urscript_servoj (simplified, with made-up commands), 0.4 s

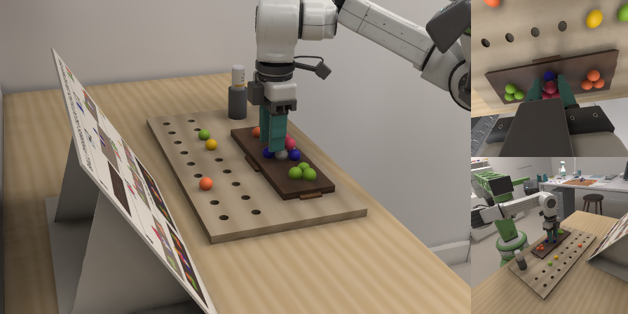R joints 41 108 -77 118 112 -92 66, 776 103 63, 0 0 -100, 23 -97 0, 35. Torso joints 196. Camera 954 1120 532, -10 -89 -44, -99 10 1
servoj([0.7162, 1.8925, -1.3512, 2.0585, 1.9569, -1.6026, 1.1522])
rq_move(161)
set_torso([0.196])

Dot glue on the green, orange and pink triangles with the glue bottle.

servoj([0.7446, 1.9750, -1.2468, 1.9598, 2.0692, -1.6896, 1.0808])
